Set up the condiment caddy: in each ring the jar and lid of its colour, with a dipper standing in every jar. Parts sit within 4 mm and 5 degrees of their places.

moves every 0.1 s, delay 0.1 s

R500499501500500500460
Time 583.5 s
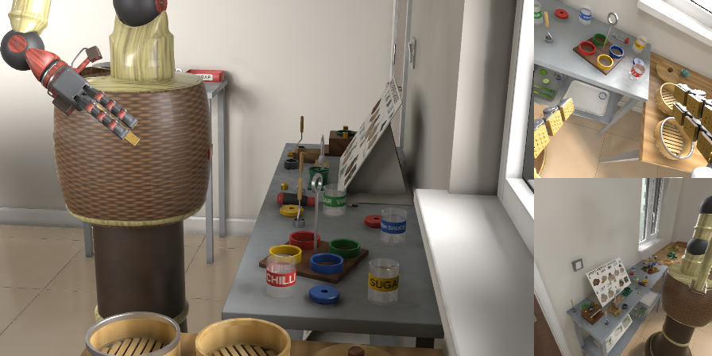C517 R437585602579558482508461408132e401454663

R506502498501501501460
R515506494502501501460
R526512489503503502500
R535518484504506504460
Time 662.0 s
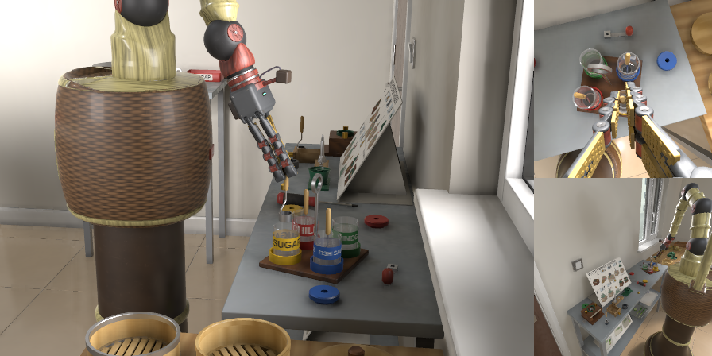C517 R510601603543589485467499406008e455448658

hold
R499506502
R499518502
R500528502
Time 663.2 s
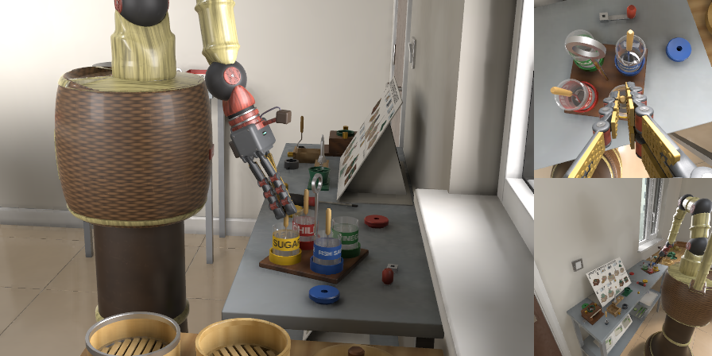C517 R510620603543589485467500406008e459464652

hold
R499499501
hold
hold
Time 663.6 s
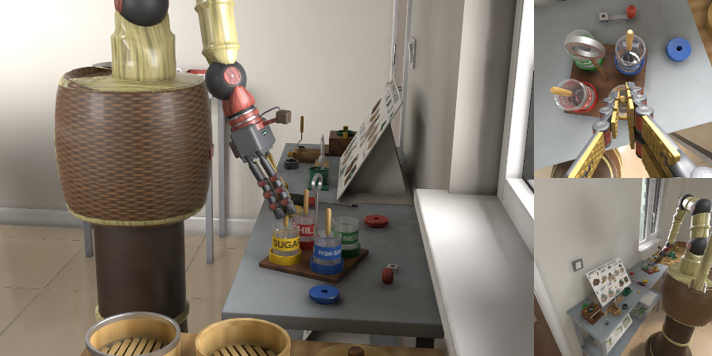C517 R510620603543589485467500406008e459464652

hold
R499498501
hold
hold
hold
R499498502500500500520
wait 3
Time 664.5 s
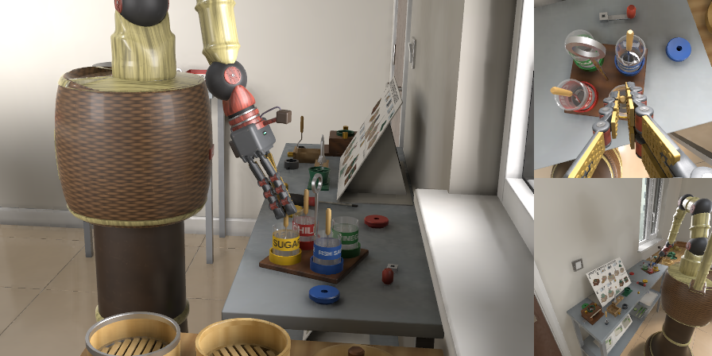C517 R510620603542589485467500406011e459463652

hold
hold
hold
hold
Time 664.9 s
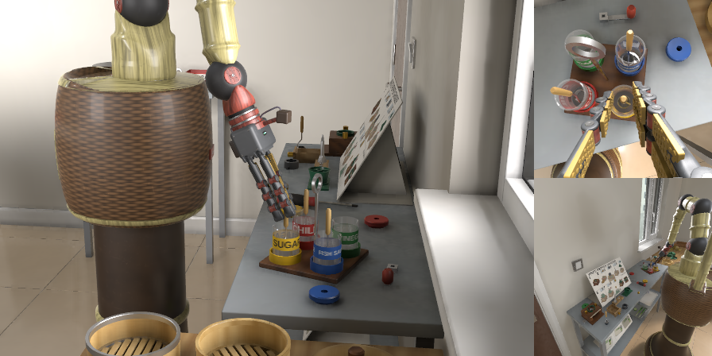C517 R510620603542589485467500406028e459463652

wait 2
R499487502
R499473504
R500461514
R500459528
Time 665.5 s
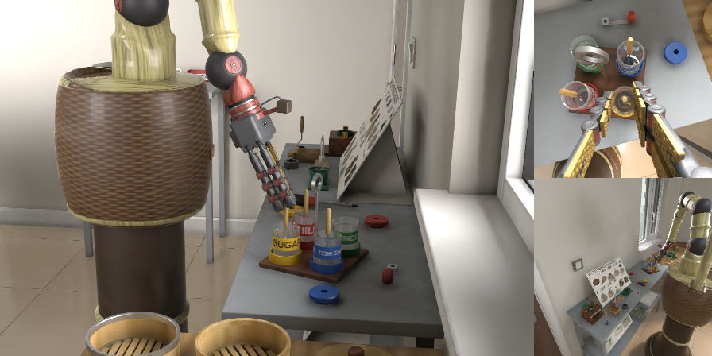C517 R510613604543589485467499406028e458459654

R501469542501499500500
R502484552501498501500
R502496557501497502500
R503500558501497503500
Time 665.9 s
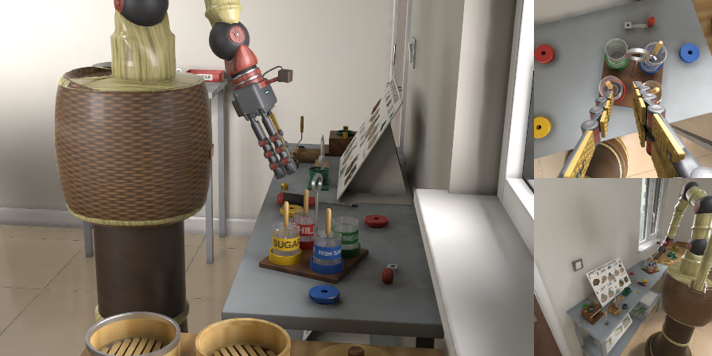C517 R511603622542590485468499405028e455447668

R502502558502497503500
R501502558502497504500
R501502558502497505500
R501502558502497505500
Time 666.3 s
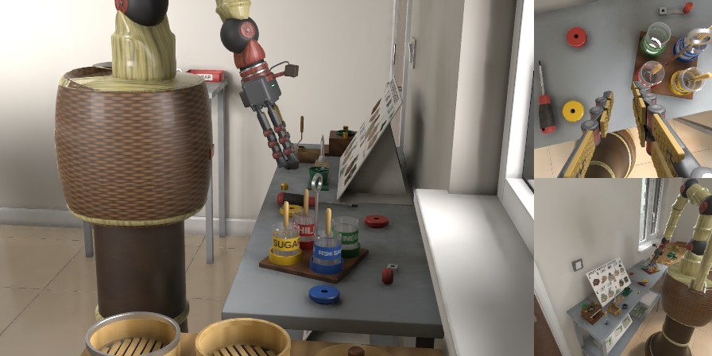C517 R512604646537592488472499404028e456445683

R501502559503496505500
R502502559503495505500
R502502558502495505500
R502502558502494504500
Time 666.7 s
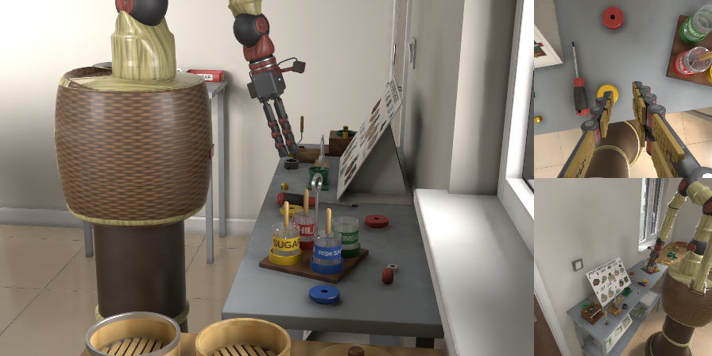C517 R514605670530595492477499403028e458443694

R501502558502493503500
R501502557502493501500
R501502557501493500500
R502501558501493500500
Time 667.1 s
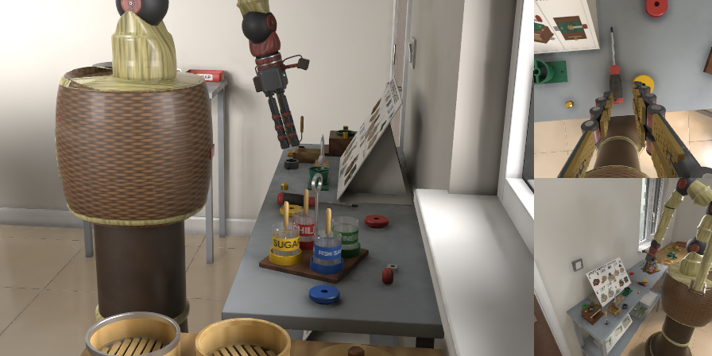C517 R515607695527596495486499401028e459442706

R502501558502493500500
R503502557502493500500
R503503556502493500500
R503502557502493499500
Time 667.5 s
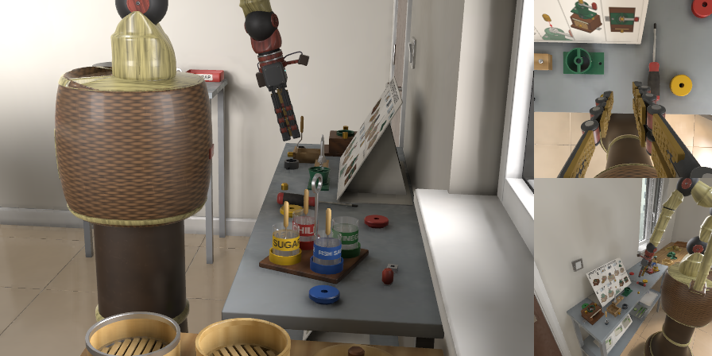C517 R516608722527596498497499400028e457445720

R502501557502493499500
R502501557502493498500
R501502556502494497500
R502501557502494495500
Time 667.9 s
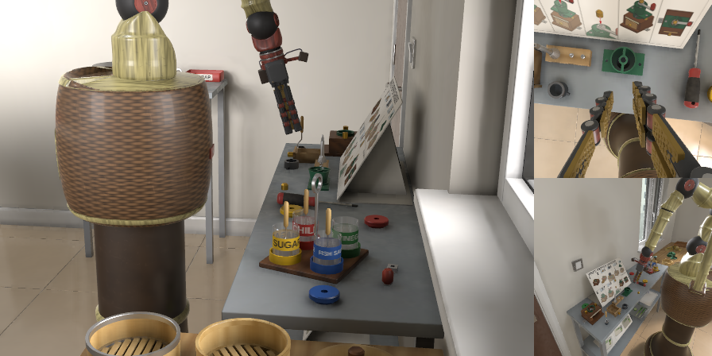C517 R517609746530596500506499400028e454449729

R502500557502495495500
R502500557502495495500
R503501557503496494500
R503501557503497494500
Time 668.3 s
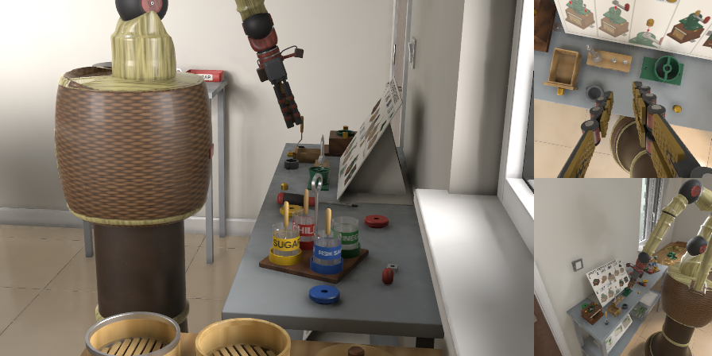C517 R519610767536593503512499401028e450454734

R502501556502497494500e501516521
R503500557502497495500e507511529
R503501557502497495500
R503500557502498496500
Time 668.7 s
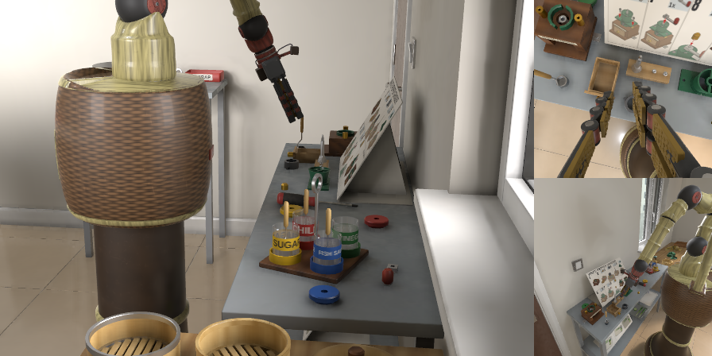C517 R520611792543590506515499401028e449462743

R502500556502498497500
R502500555502498497500
R501500549
R501499541502499499500
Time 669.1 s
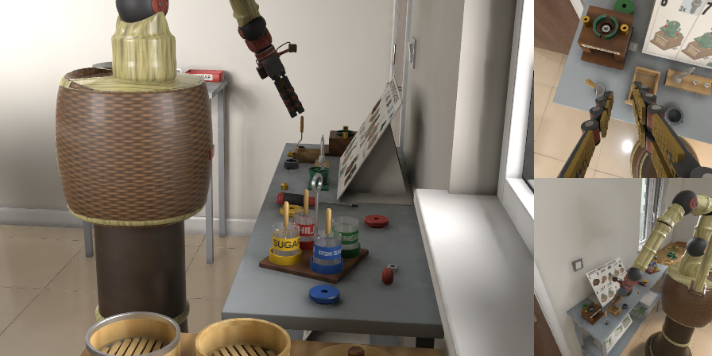C517 R522612815547588507517499402028e452467756

R501499529
R500499519501499500500
R499498509
hold
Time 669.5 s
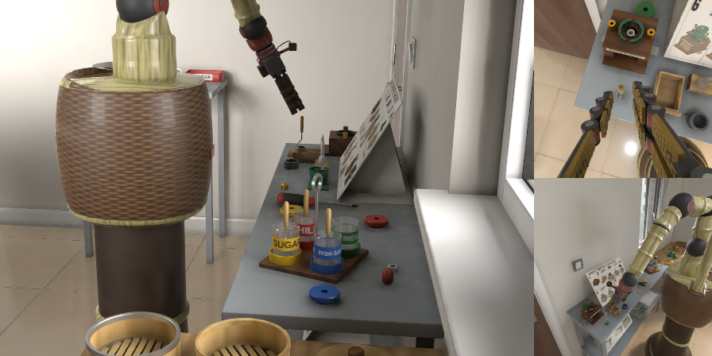C517 R522613827547588508518500402028e454470764

hold
hold
hold
hold
hold
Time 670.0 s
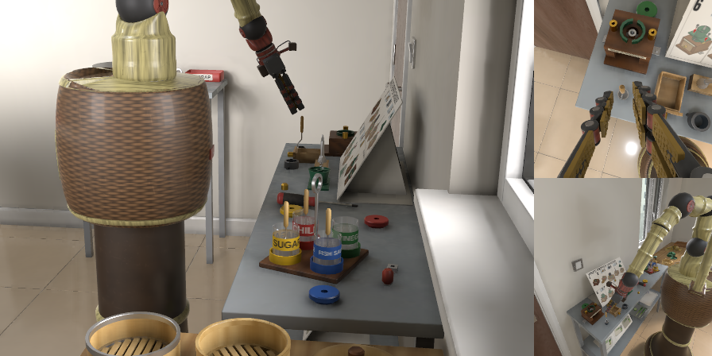C517 R522613827547588509518500402028e454470765

R499498498
hold
hold
hold
R502508500
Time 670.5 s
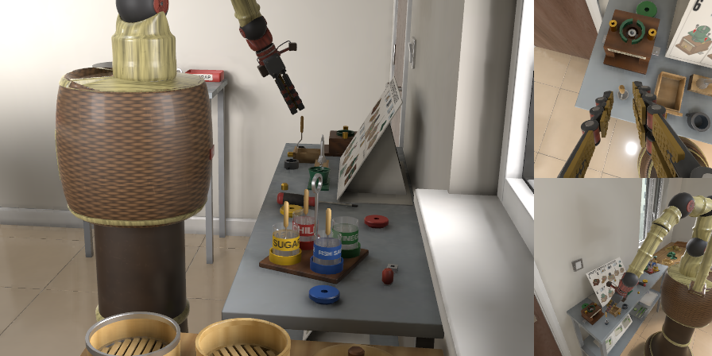C517 R522613827547588509518500402028e454470765

R507517502
R509523503
R510521503
R507516501
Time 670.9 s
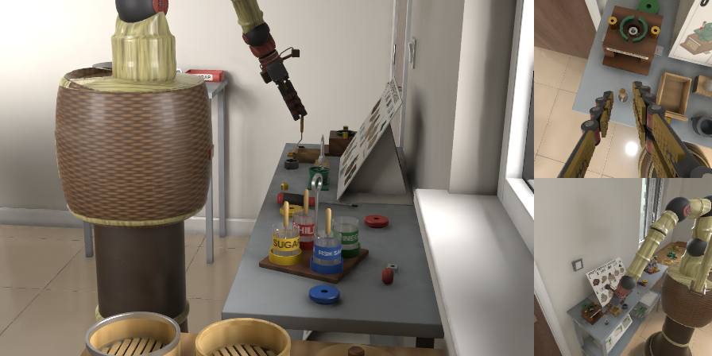C517 R525619828547588509518500402028e457476768

R505509499501499499500
R502502499
hold
hold
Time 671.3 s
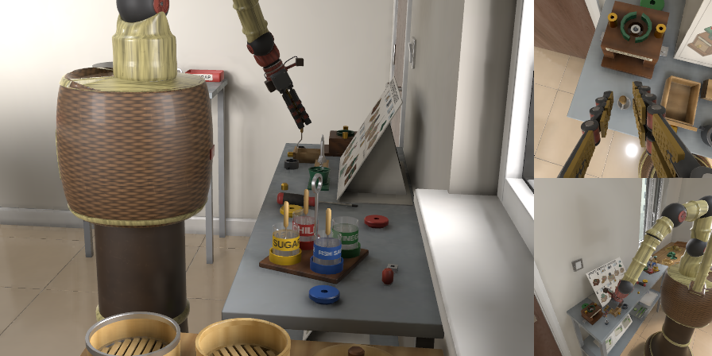C517 R528625829547588509519500402028e459480769

hold
R499499499500500500472
hold
hold
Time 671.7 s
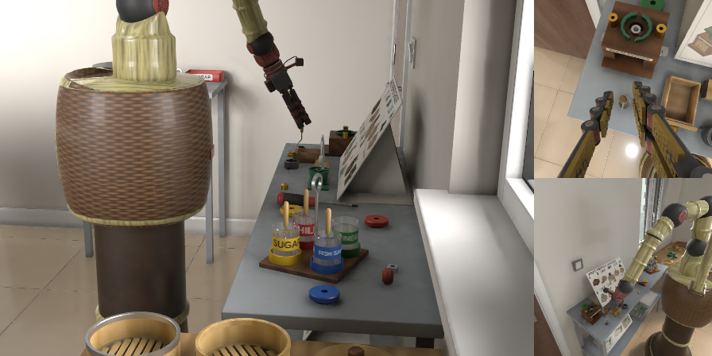C517 R528625829547588509519500402028e459480769

hold
hold
hold
hold
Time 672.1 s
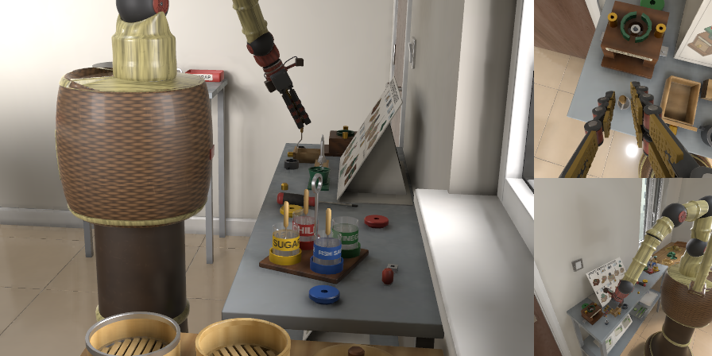C517 R528625829547588509519500402019e459480769

hold
hold
hold
hold
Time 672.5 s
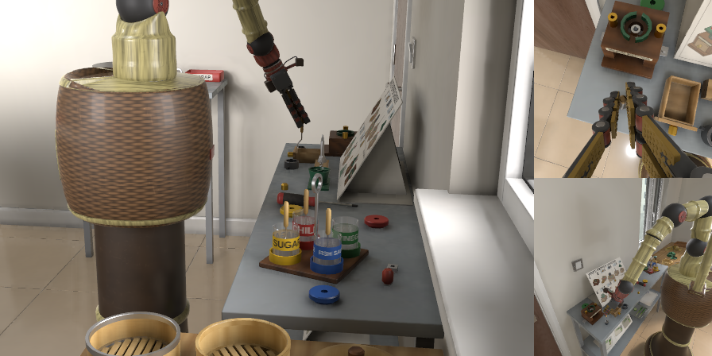C517 R528625829547588509519500402008e459480769

hold
hold
hold
R499485499
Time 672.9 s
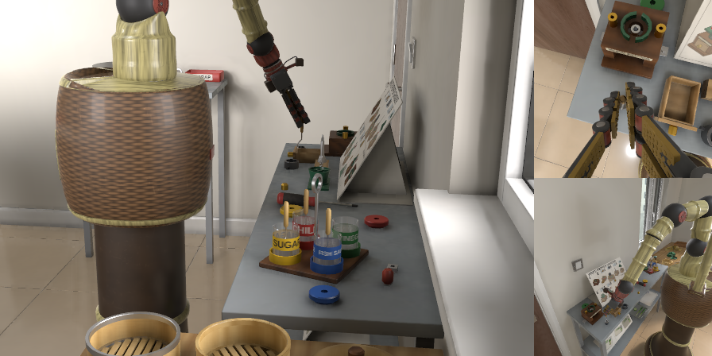C517 R528625829547588509519500402008e459480769

R499470499
R499455499
R498448496
R500445488499502500500
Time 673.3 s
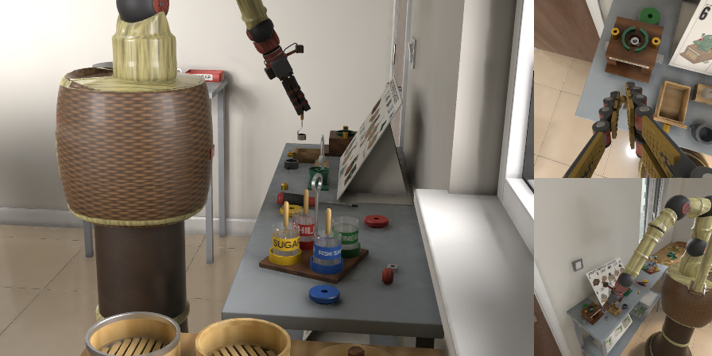C517 R528612829547588510519501402008e457472766

R501450477499504500500
R502463463500506501500
R503476451499507501500
R503489443499509500500
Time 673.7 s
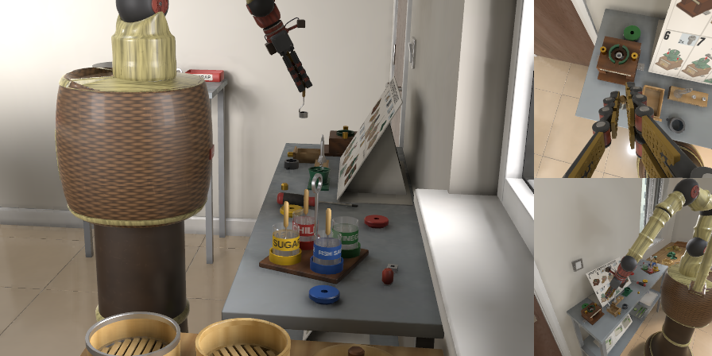C517 R529594817547588508514501401008e453457757

R504496442499510500500
R503499442499511500500
R503498442499511500500
R503499441499511500500
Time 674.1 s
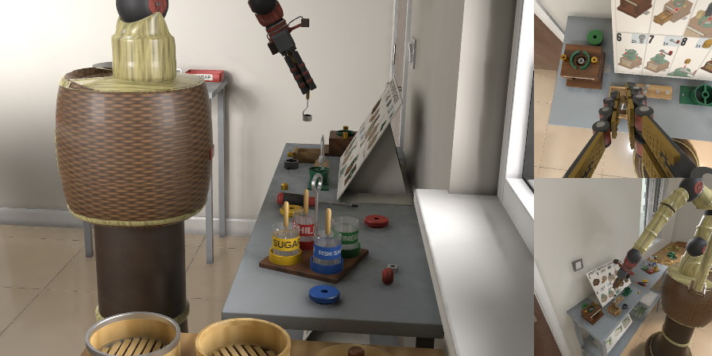C517 R530592794548588501500501400008e450452745

R503499441499512499500
R503499441499513499500
R503499442499513500500
R503499442499513500500
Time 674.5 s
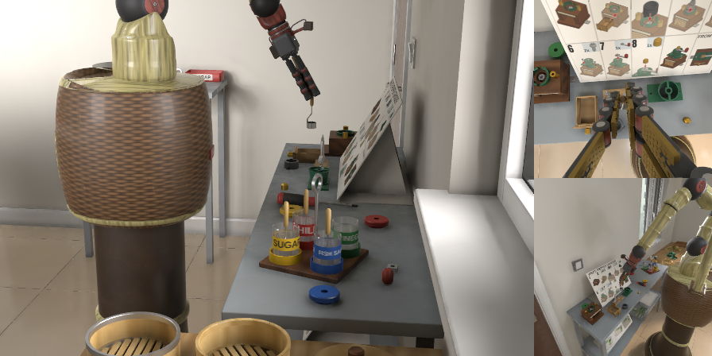C517 R532592770547588493483501401008e446450735

R503500441499513500500
R503499441499514500500
R503498441499515500500
R503498442498515500500
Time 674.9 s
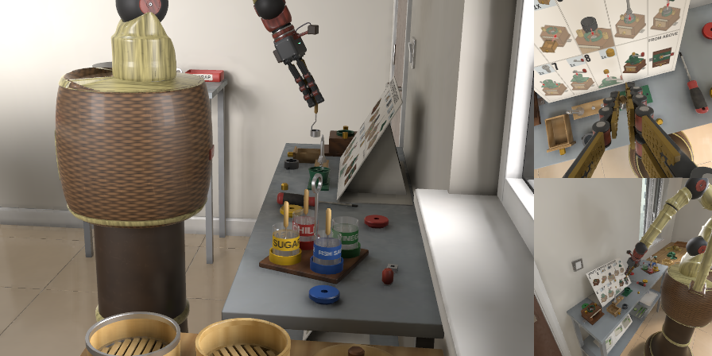C517 R534592745545588485465501406008e445449728

R502499441498515500500
R502499441499515499500
R502499441499515499500
R502499441499515500500
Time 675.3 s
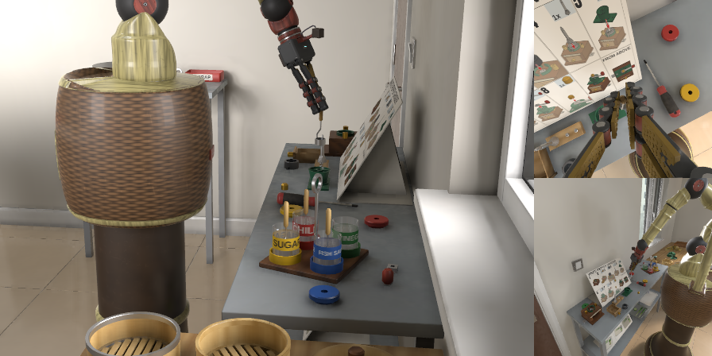C517 R535592721540588476446501416008e445448723

R503498442499515500500
R503499442499515500500
R503498442498514500500
R503498441498513500500
